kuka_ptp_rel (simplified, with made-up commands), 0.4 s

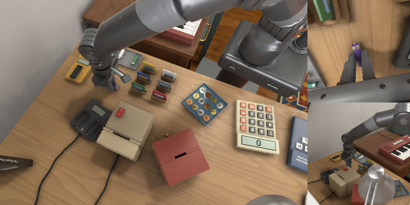R joints 19 47 -37 92 34 53 8, 503 -433 27, 0 0 -100, 97 24 0, 14. Camera 703 -129 633, -34 -19 -92, -51 86 1

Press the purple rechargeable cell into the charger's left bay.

PTP_REL {A1 -0.29, A2 -0.71, A3 -0.34, A4 -0.07, A5 -0.51, A6 0.72, A7 0.39}
GRIP(0.0)
